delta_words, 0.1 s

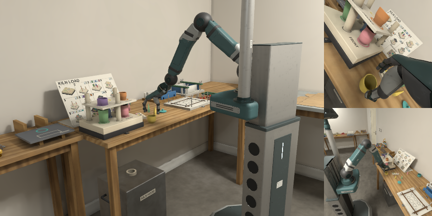R -77 450 1648, -6 100 3, -90 -7 44, 70, tips 16 5 124, 21 90 126, 4 89 126. Base. Camera 1326, -1 25 97, 100 3 0

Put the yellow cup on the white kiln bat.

R left 1 down 31 close 1t500500500i500500500m500500500 B500500500
